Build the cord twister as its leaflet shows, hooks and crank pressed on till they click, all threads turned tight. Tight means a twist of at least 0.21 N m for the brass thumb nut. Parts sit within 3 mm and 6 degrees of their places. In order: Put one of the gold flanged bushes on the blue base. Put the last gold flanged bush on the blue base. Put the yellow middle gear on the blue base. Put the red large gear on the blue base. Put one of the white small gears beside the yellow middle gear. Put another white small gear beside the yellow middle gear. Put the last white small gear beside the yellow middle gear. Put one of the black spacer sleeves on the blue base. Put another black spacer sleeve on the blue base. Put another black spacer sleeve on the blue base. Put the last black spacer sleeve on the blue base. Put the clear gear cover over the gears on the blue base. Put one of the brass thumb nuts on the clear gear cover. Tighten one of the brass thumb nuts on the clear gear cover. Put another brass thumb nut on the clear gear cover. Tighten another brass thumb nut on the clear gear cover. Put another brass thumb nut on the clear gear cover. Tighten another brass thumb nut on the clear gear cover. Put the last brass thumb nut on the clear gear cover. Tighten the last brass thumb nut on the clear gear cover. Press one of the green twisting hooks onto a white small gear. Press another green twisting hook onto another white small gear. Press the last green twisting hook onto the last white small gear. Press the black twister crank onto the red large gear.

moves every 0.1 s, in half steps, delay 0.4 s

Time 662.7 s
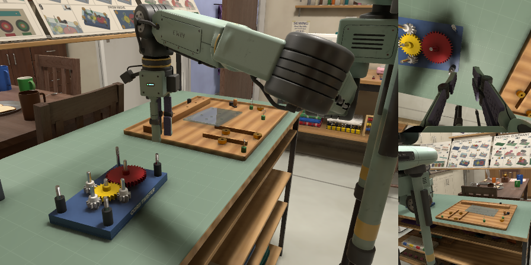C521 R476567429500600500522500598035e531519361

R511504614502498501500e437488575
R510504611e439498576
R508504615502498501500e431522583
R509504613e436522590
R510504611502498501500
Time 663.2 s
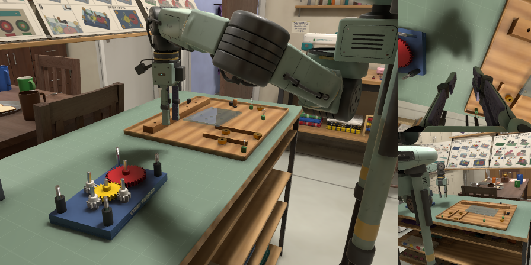C521 R479568459501600499520501598035e514514380

R511504614502498501500
R509504613
R508504615500498500500
R509504613
R509504616502498501500
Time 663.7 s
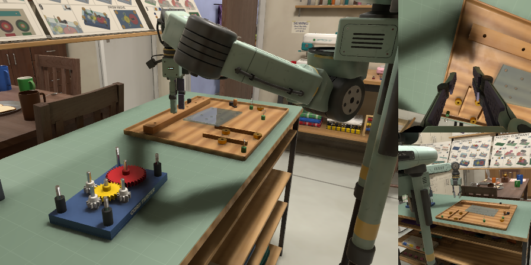C521 R482569493500600499518500598035e499515405

R509504616
R508504615
R507502612502498501500
R509502616
R509504616503498502500
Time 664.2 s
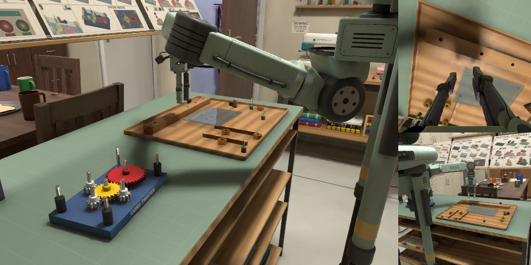C521 R484570520501600499516501599035e494515435

R507504612503498502500
R507504609
R508506605502498501500
R506512588
R502526560
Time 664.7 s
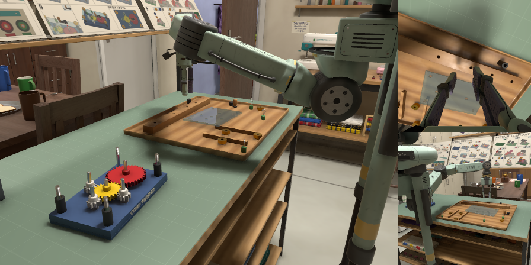C521 R487571551500600499515501599035e499518465

R499530534
R496526515
R498516503
hold
hold
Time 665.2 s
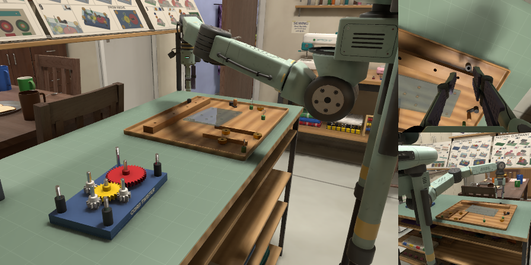C521 R489575573501600499514501599035e510524487

hold
hold
hold
R498516499500500500492
R497532498
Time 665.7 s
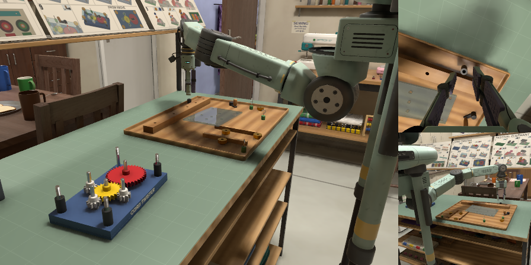C521 R489578574500600500514500599035e509525487

R497538498
R498530499
R500522500
R500516500
hold
hold
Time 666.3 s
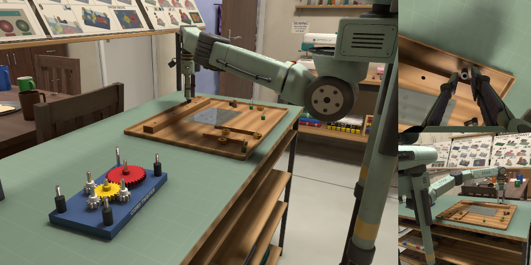C521 R488584574500600500514500599027e508528486

R500500500500500500482
hold
hold
hold
hold
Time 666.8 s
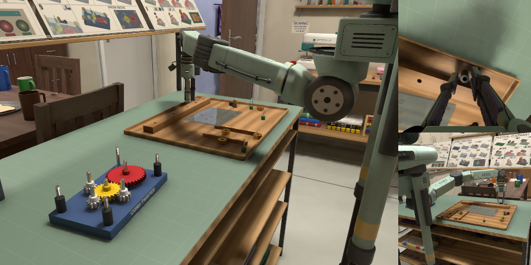C521 R488587574500600500514500599023e507529486

hold
hold
hold
R498474493
R495446481
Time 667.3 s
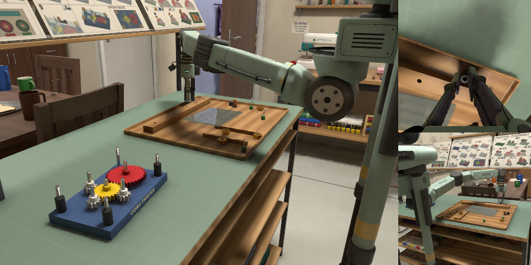C521 R488587574500600500514500599016e507529486

R489430456500502500500
R482430431500504500500
R477432415
R477432409500504497500
R477440409500506497500
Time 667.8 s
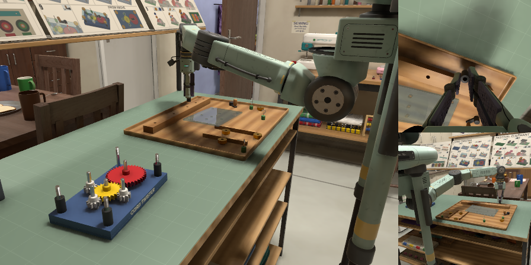C521 R487576568499600500515500599015e506524481

R474448402498506499500
R472460395498506499500
R473470394498506499500
R471482390498506499500e487494399
R471492390498504499500
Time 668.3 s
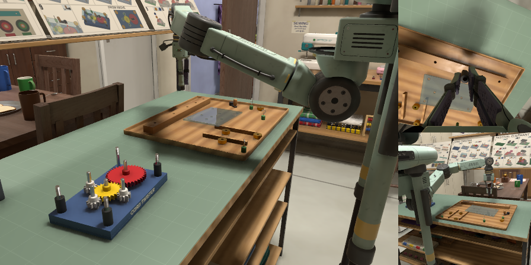C521 R481561546499600501519499598015e498513457

R470498388498504499500
R471500387498506499500
R473502388498506499500
R472502392498506499500
R471500390498506499500
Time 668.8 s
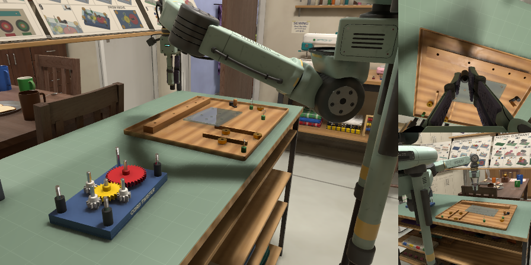C521 R474556517499600501523499597015e496511430

R471500390498506499500
R472500392498504499500
R472500392498504499500
R473500391498506499500
R471502390500506500500
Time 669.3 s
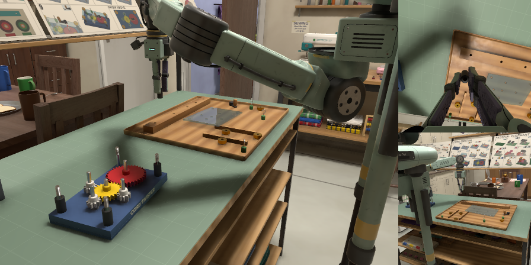C521 R466557487500600501528499596015e500512405

R471504390500506500500
R472506392498506499500e531524440
R472508392
R472510392500504500500
R475510398499506502500
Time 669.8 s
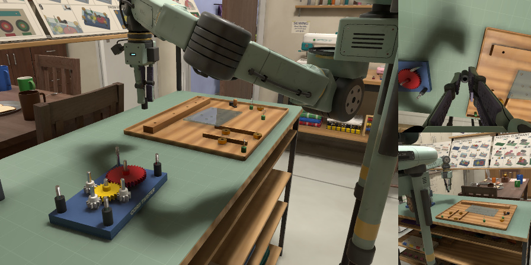C521 R459557458500600501533499594015e509516385

R475512405499506502500
R479520426
R487526447498502499500e516504482
R494526472e516492489
R497518490e511488496
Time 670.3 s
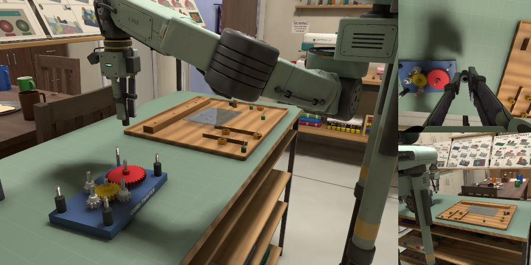C521 R451560430500600501538499593015e517522372

R498510499e507492498
hold
hold
hold
hold
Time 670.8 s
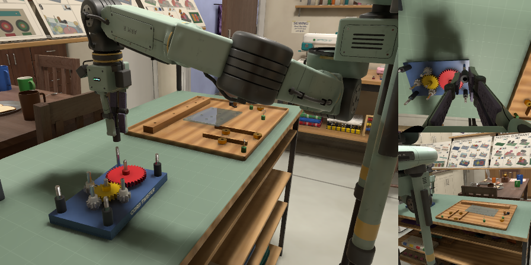C521 R449565423500600500539500592015e520521369

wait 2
R500502500
R500506500
R498510499502500501500
R498512499
R501512498
R500512500
R500512500
R500510500
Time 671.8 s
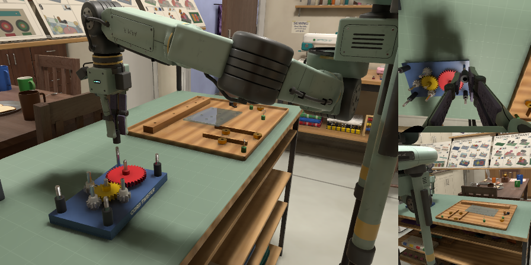C521 R449567423500600501539499592015e520522369

R500510500
R500510500
R500512500
R500512500
R500512500
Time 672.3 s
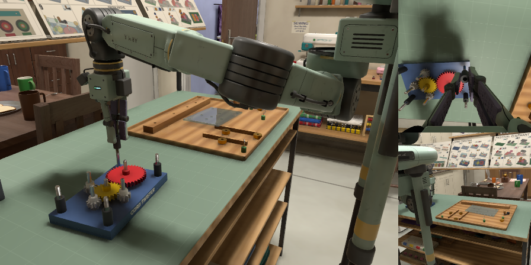C521 R449570423500600501539499592015e520523368

R500510500
R500510500
R500512500
R500512500
R500512500
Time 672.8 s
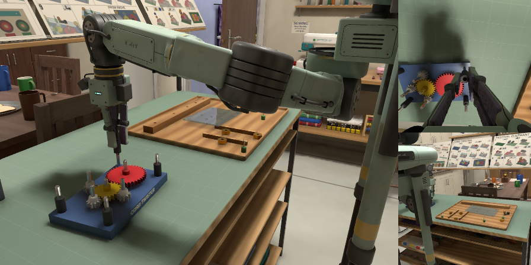C521 R449573423500600501539499592015e520525368

R500510500499500502500
R500510500
R500510500
R500512500
R500512500
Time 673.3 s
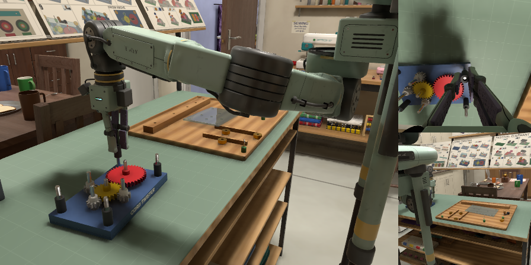C521 R449576423500600501539499592015e520526367

R500512500
R500512500
R500510500
R500510500
R500512500
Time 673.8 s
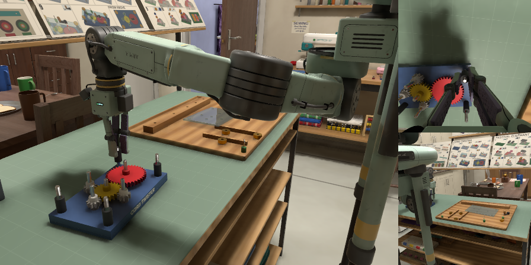C521 R449579423499600500539500592015e520527367

R500510500
R500508500
R500506500
hold
hold
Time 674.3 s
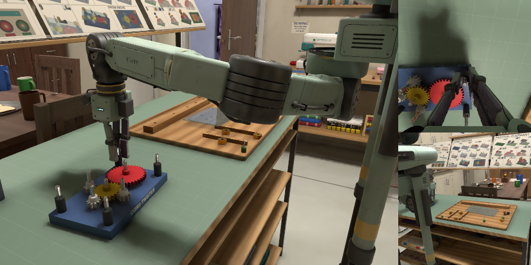C521 R449582423499600500539500592015e520529366

R500500500500500500510
hold
hold
hold
R500488500
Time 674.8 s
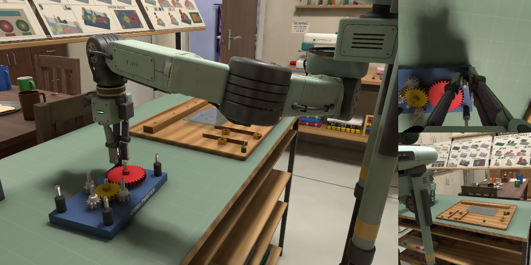C521 R449583423499600500539500592016e520529366

R500466500
R500450500
R500448500
R500458500
R499470502
